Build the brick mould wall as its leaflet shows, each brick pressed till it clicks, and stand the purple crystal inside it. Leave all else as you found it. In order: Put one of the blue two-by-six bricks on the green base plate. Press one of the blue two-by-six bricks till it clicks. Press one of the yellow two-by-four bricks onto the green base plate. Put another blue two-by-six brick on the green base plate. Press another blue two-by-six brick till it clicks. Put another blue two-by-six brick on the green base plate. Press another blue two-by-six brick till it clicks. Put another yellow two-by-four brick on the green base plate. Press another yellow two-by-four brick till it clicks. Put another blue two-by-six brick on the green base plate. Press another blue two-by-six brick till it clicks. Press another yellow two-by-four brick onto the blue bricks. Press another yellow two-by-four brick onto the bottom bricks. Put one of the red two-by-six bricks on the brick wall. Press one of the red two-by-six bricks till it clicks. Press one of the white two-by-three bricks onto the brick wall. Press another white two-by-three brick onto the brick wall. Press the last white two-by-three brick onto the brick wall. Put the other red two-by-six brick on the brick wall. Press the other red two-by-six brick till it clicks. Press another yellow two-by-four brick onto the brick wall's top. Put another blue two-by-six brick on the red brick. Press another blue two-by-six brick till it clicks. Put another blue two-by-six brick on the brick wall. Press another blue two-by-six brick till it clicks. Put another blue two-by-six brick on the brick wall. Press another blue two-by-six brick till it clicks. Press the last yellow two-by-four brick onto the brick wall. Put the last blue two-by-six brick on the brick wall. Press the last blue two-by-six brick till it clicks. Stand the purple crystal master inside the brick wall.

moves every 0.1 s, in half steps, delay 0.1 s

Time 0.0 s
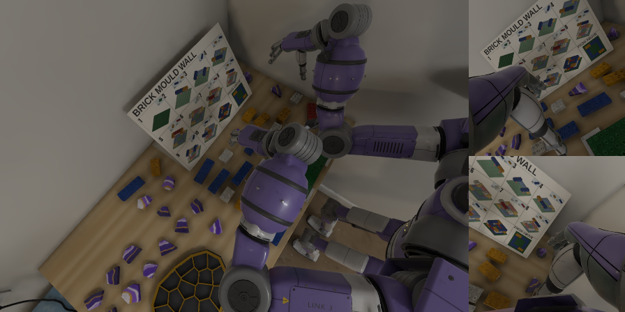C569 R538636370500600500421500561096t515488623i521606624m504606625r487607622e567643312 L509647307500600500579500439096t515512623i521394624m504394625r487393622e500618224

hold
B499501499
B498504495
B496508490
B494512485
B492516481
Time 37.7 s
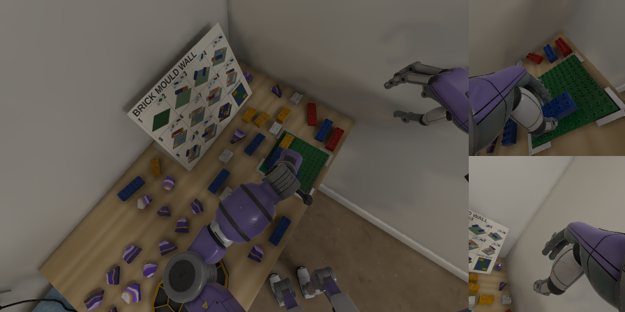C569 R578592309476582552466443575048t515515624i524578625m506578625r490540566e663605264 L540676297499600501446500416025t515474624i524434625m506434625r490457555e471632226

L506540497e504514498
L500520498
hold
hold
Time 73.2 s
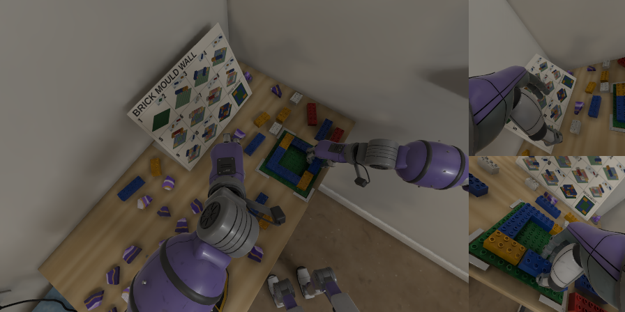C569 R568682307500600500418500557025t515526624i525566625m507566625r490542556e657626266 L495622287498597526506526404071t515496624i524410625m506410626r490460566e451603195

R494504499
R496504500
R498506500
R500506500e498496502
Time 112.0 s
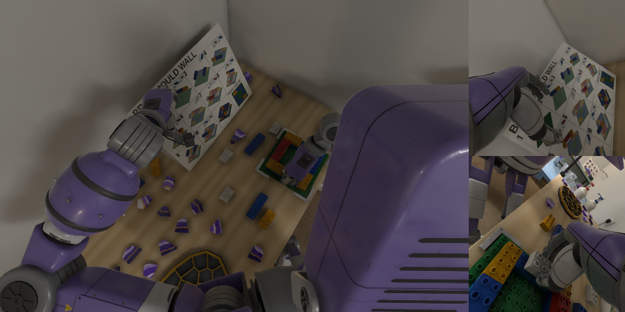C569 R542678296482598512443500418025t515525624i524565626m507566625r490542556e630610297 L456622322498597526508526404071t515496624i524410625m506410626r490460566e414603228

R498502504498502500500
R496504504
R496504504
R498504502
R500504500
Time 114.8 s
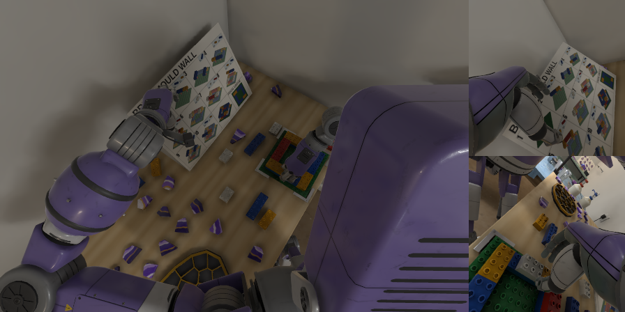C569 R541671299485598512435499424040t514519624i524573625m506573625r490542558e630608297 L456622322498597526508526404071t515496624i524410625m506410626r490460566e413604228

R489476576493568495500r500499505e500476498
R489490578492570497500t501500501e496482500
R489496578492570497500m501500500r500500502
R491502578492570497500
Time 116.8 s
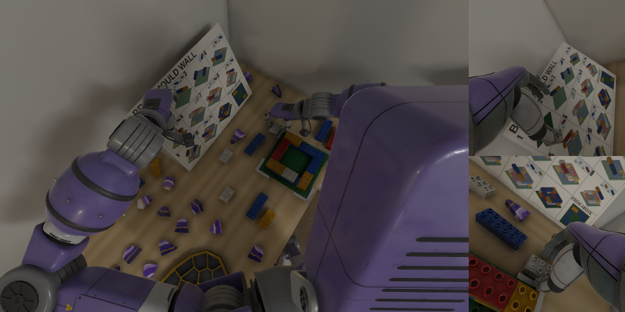C569 R535685345500600500418500557039t515520625i524573626m507573625r490540566e617604305 L456622322498597526508526404071t515496624i524410625m506410626r490460566e414604229

Rt500505500i500494500m500495500e504518500
R500502500t500505500i500494500m500495500
Rt500505500i500494500m500495500
Rt500500499i500499500m500498500
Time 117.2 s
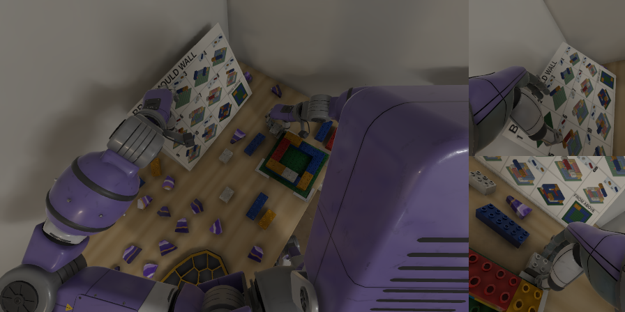C569 R535686345500600500418500557029t515523625i524567626m507568626r490540566e618606305 L456622322498597526508526404071t515496624i524410625m506410626r490460566e414604229

Rt501515496i499492497m499494497r500500499
Rt503529491i498486495m499489495r500500497
Rt504538485i497481493m499484493
R500496500r500500497
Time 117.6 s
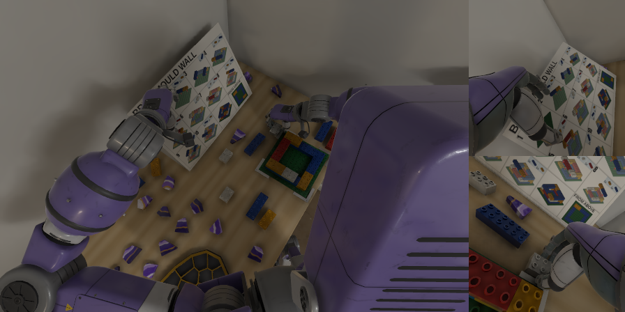C569 R535687345500600500418500557026t515525624i524565625m506566625r490540564e618607305 L456622322498597526508526404071t515496624i524410625m506410626r490460566e414604229

R500474500t504537485i497481493m499484493r500500497
R500446502
R498422502500508500500r500500497
R494414503498518498500e503456492
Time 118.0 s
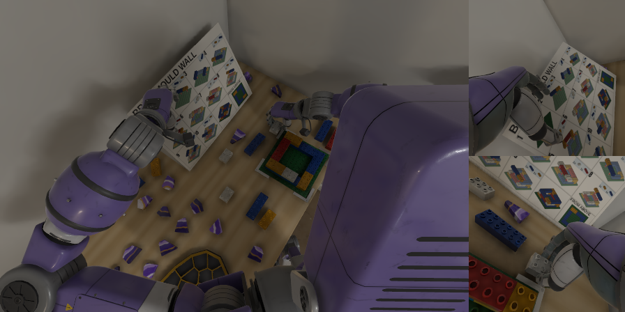C569 R536681346500600500418500557025t515525624i523565625m506566625r490540561e619604304 L456622322498597526508526404071t515496624i524410625m506410626r490460566e413604229

R489434509498538498500r500501497e488460499
R484460516500556500500e471472509
R482486516500566500500
R480488518502568500500r500501499
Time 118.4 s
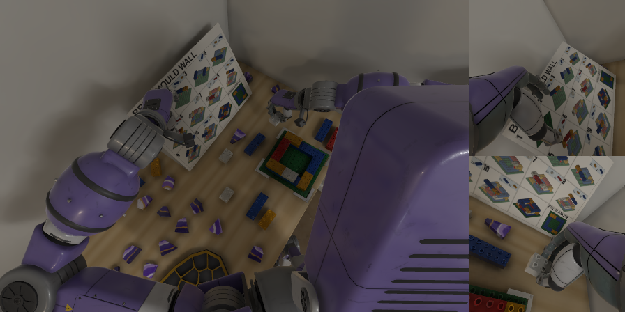C569 R533667348500600500440500580025t515525624i523565625m506566625r490541557e615596305 L456622322498597526508526404071t515496624i524410625m506410626r490460566e414603228

R480506516502566500500
R482514514502558500500e442500521
R489512509500536500500r499501499
R496506504500514500500
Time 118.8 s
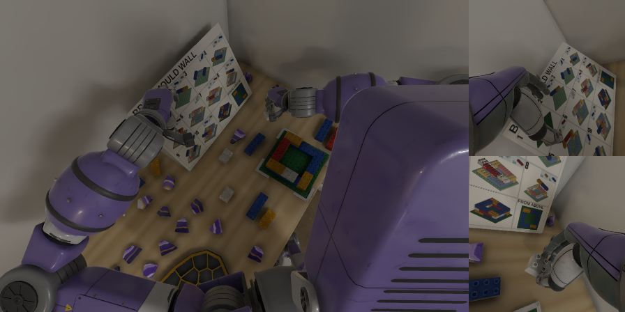C569 R530668351500600500477500597025t515525624i523565625m506566625r490542556e606596308 L456622322498597526508526404071t515496624i524410625m506410626r490460566e414604229

hold
hold
B499499500
B493496500
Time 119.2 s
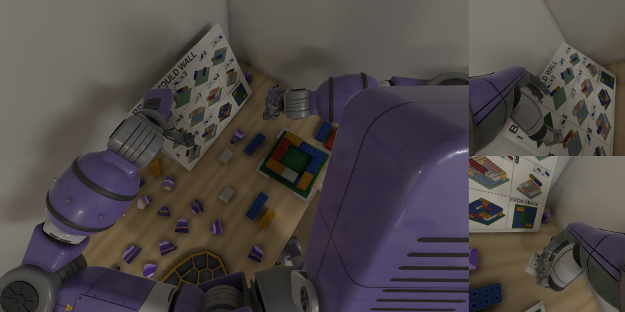C569 R529668351500600500483500598025t515525624i523565625m506566625r489543556e604596309 L456622322498597526508526404071t515496624i524410625m506410626r490460566e414604228

B483490499
B471482499
B460475499
B453470499
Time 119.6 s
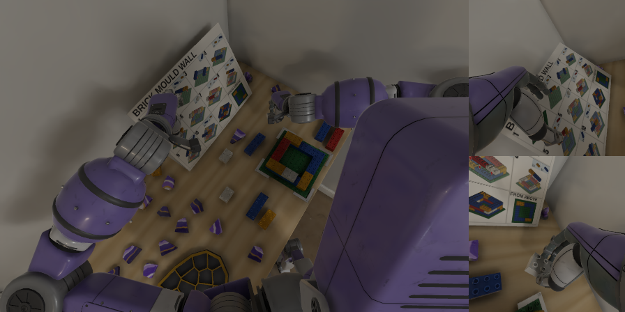C569 R534669347500600500483500598025t515525624i523565625m506566625r489543556e609596304 L461623317498597526508526404071t515496624i524410625m506410626r490460566e419604224

B449468498
R500500500 B448468498
B451469498
B457473498
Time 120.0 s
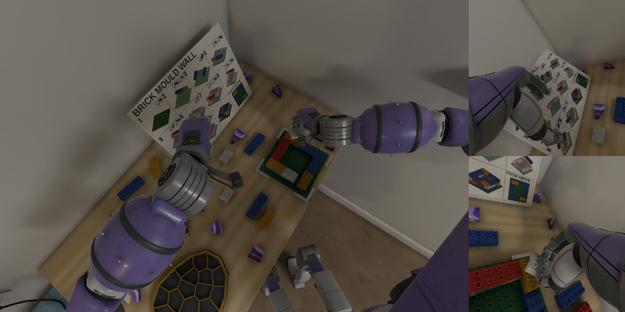C569 R557668326500600500483500599025t515525624i523565625m506566625r489543556e633596282 L483622297498597526507526404071t515496624i524410625m506410626r490460566e442604203

B465478499
B475484499
B487492500
hold
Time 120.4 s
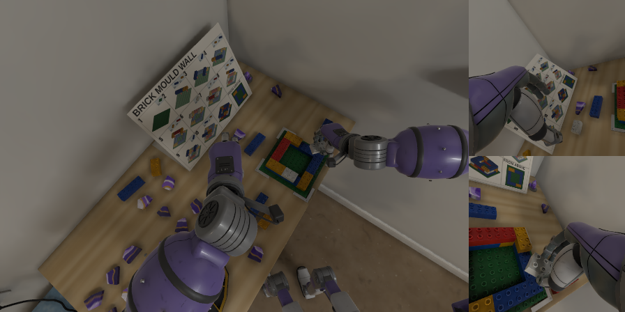C569 R569668315500600500484499599025t515525624i523565625m506566625r489543556e643596272 L495622286498596526507526404071t515496624i524410625m506410626r490460566e452604194

hold
hold
hold
hold
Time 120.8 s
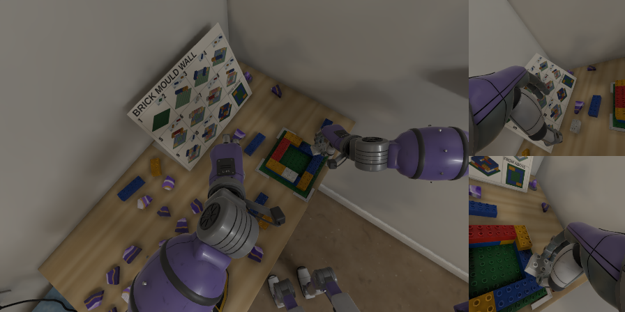C569 R568669316500600500483500599025t515525624i523565625m506566625r489543556e643596272 L494622287498597526507526404071t515496624i524410625m506410626r490460566e452604194

hold
hold
R491492509500530500500
R484484516500558500500t503536485
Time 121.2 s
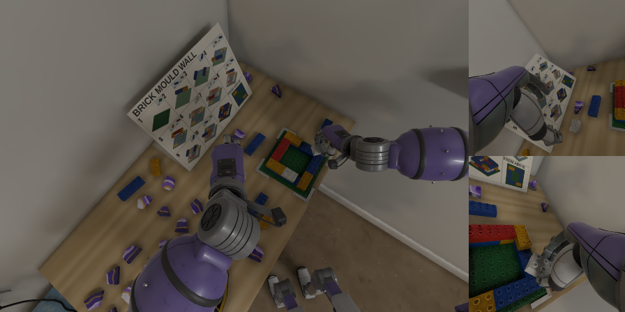C569 R569668315500600500483500599025t515525624i523565625m506566625r489543556e643596272 L495622287498597526507526404071t515496624i524410625m506410626r490460566e452604194

R478492519500572500500e415496516
R478506519500574498500e409504515
R480524518502574498500e407524511
R482540516502566498500e414534506
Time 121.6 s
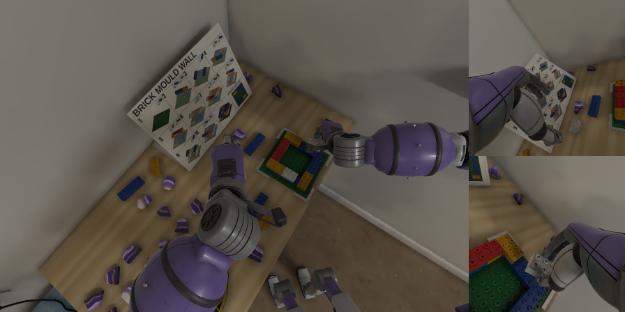C569 R565667319500600500531500595025t514526624i523565625m506566625r489543556e627596275 L495622287498597526507526404071t515496624i524410625m506410626r490460566e452604194

R489552509502542500500
R496550504
R500530502500502500500
R500512500
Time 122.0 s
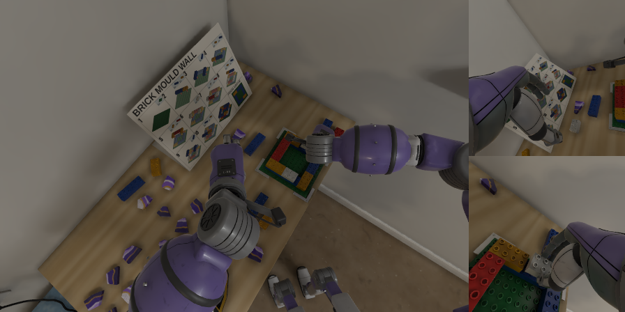C569 R562677321500600501559499581025t514526624i523565625m506566625r489543556e615604276 L495622287498597526507526404071t515496624i524410625m506410626r490460566e452604194

hold
hold
R498502502
R496504504500502500500
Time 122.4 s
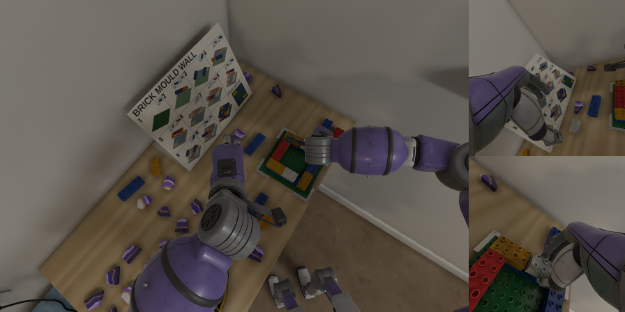C569 R562678321500600500559500581025t514526624i523565625m506566625r489543556e614605276 L495622287498597526507526404071t515496624i524410625m506410626r490460566e452604194

R496504502500504500500
R498504500
R500506500
R500506500
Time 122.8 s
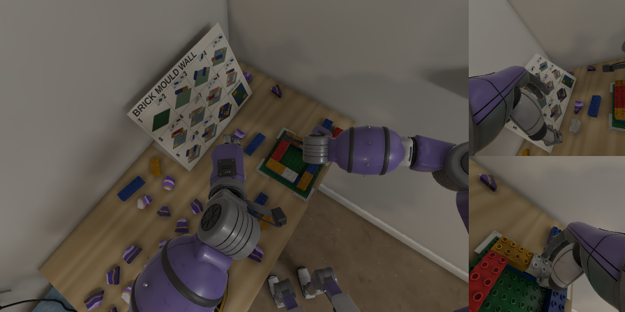C569 R562679322500600500561500580025t514526624i523565625m506566625r489543556e613606276 L495622287498597526507526404071t515496624i524410625m506410626r490460566e452604194

R500510500
R500516498498500498500
R502524498
R502532496
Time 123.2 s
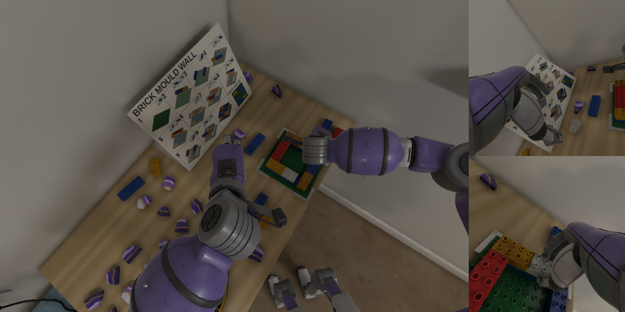C569 R562680322500600500561499579025t514526624i523565625m506566625r489543556e613607276 L495622286498597526507526404071t515496624i524410625m506410626r490460566e452604194

hold
R502524496
R502514498
R500506500498500500500
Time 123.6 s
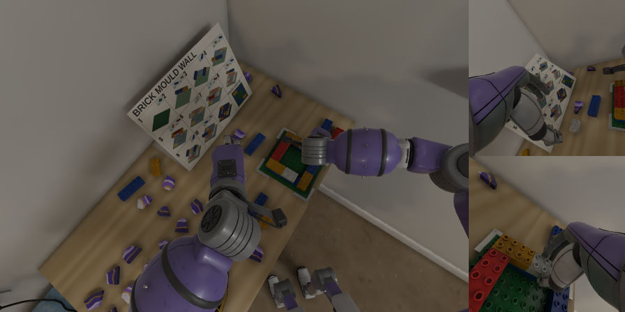C569 R562681322501600501561499579025t514526624i523565625m506566624r489543556e612607276 L495622286498597526507526404071t515496624i524410625m506410626r490460566e452604194

R500504500
hold
hold
hold
R500502500t502519495i499490497m500491497 L493500523494482499500t500494500i500505500m500505500
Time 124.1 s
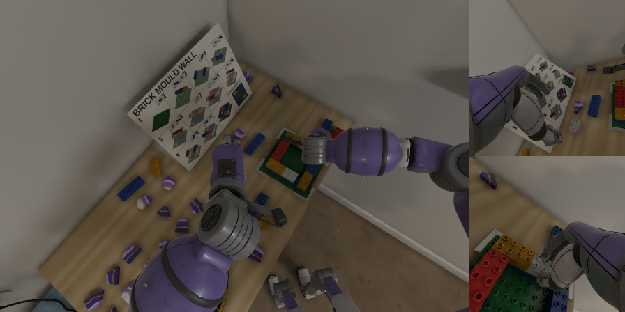C569 R562680322500600500561500579025t513526624i523565625m505566624r489543556e613607276 L495622286498597526507526404071t515496624i524410625m506410626r490460566e452604194

R500500500500500500500t501500500i500499500m500499500 L485506548488462497500t500489500i500511500m500511500
Rt500499500i500501500m500501500 L482530569483446496500t500495500i500502500m500502499
R500496500t500499500i500502500m500502500 L478556575483438496500t501483499i499507500m500508499r500500498
R500470500t500499500i500502500m500502500e502478498 L476582575483438494500t500498500i500504500m500504500r500500501e547506593
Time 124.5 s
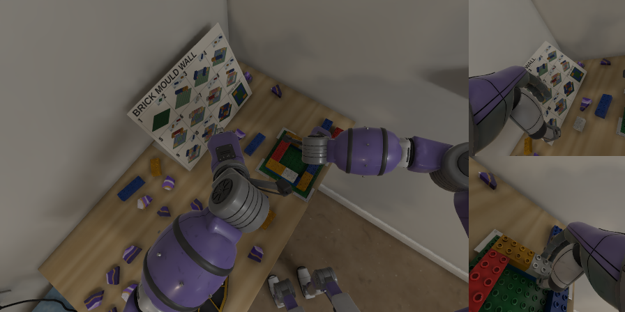C569 R562680322500600500561500579029t514523624i523566625m506567625r489543556e613607276 L492624295495598518530518406056t515488624i524418626m506417626r490460566e456602206

R500438500t500498500i500502500m500502500e508458497 L478598571485442492500t500492499i500506499m500506499r499500500e550520581
R502404500502496498500t501493500i500508500m500508500r500499504e513444494 L481606561489450493500t500505500i501501500m500501500r500500501e546532569
R504382498504494498500t501493500i500509500m500508500r501498506e519436490 L482616550491456495500e543544557
R505370493506488497500r501498508e524428485 L486616538495466494500e535548542
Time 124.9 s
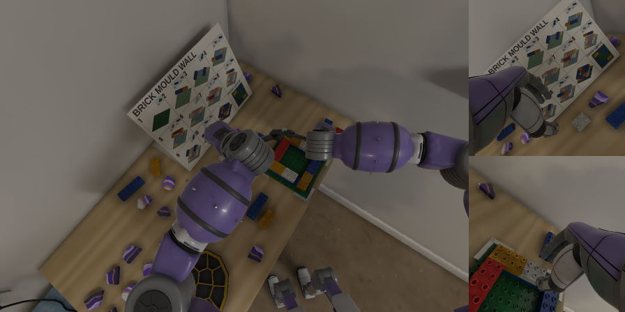C569 R562668322501600501560499580036t514520624i524570626m506571625r489542556e614600276 L488644309497600504566505425044t515481624i524422625m506422625r490460566e466606224

R507368491507484495500t501499500e528426481 L489618529498474496500e530550531
R511370489509478493500m501501500r500500504e534430478 L492608519498484498500e523548522
R517366486513472490500r500500502e543430473 L495594511500490498500e516542512
R520372482517464490500e557434467 L498574504
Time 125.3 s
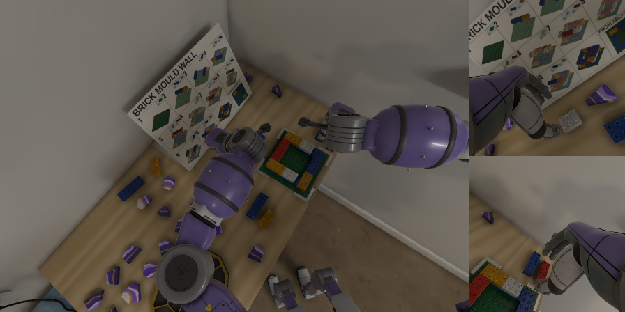C569 R564640320503600507550492586046t515516624i524577625m506577625r490540565e621584272 L485668315500600500579500439049t515485624i524421626m506422625r490460566e473616231

R526372477523456491500e572438461 L500556502
R531376472529446493500e594458461 L500532500
R535382470534438494500e613500471
R539398469534436498500e622534476
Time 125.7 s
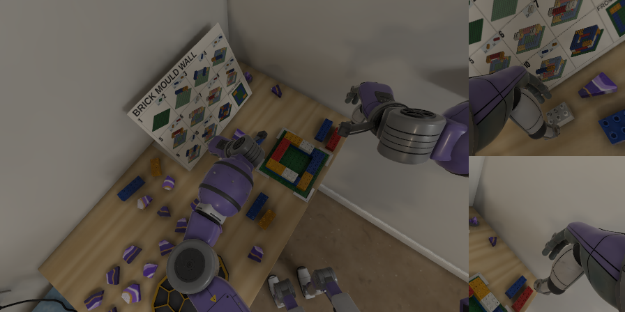C569 R570609316504596529513471595046t515516624i524577625m507578625r490540566e643573263 L485680316500600500581500441049t515485624i524421626m506422625r490460566e474621232

R541420473534438502500e624558474
R541446475535438506500e621570464
R539466475531442508500e617568450
R524484485517466508500e568540464
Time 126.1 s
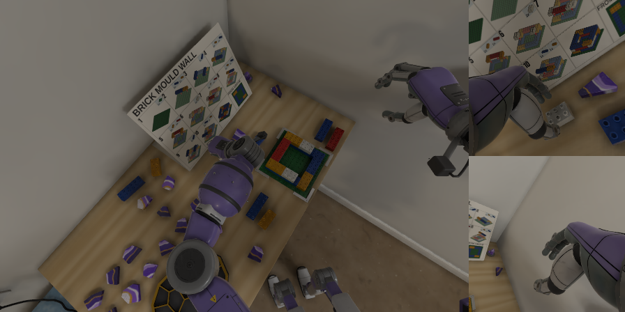C569 R578593310484585550473447580046t515516624i524577625m507578625r490540566e668585255 L485680316500600500581500441049t515485624i524421626m506422625r490460566e474621232

R507496495504488504500
hold
hold
R500502502500500502500
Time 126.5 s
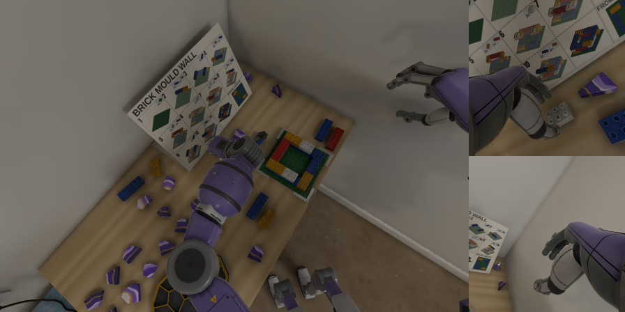C569 R579592309477582553466443574046t515516624i524577625m507578625r490540566e671587253 L485680316500600500581500441049t515485624i524421626m506422625r490460566e474621232

hold
L500508500t500495500i500505500m500505500
L500524500
L502532500t500495500i500506500m500505500
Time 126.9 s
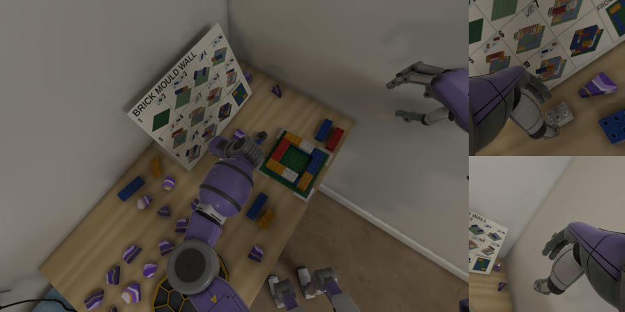C569 R579592309476582553466442574046t515516624i524577625m507578625r490540566e671587253 L485681316500600500581500441044t515483624i524424626m506424625r490460566e475622232

L502530500t500496500i500506500m500505500
L500522500t500497500i500506500m500504500
Lt500497500i500506500m500505500
L500504500t499496500i500506500m500504500
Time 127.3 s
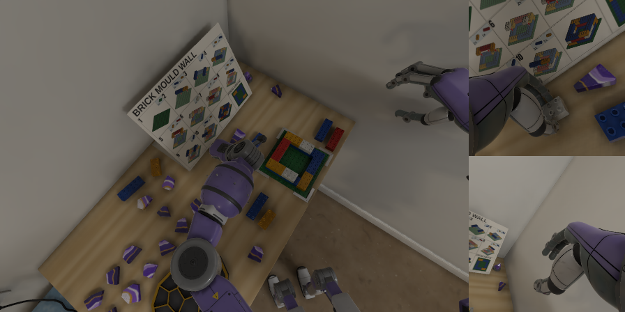C569 R579592309476582553466442574046t515516624i524577625m507578625r490540566e671587253 L485686316500600500581500441034t516479624i524430626m506430625r490460566e475625232

Li500506500m500504500
Lt500501500i499501499m500505500
Lt501493499i499505499m500502499
Lt502478495i498511497m500508497r500500498
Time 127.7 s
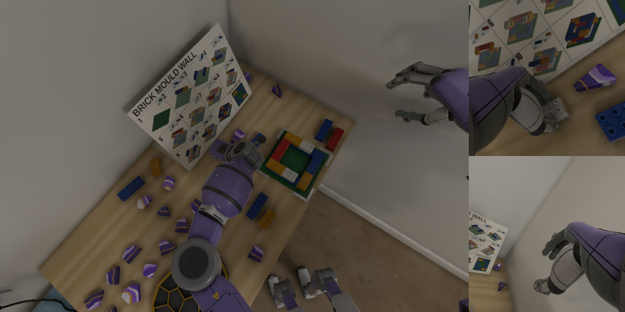C569 R579592309476582553466442574046t515516624i524577625m507578625r490540566e671587253 L485687316500600500581500441029t515478625i524435626m506434625r490460566e475625232

Lt504465488i498517495m500513494r500500497
L500500500t504463486i497519493m499515493
L500484500t504463486i497521493m499517493r500500497
L500454500r500500497
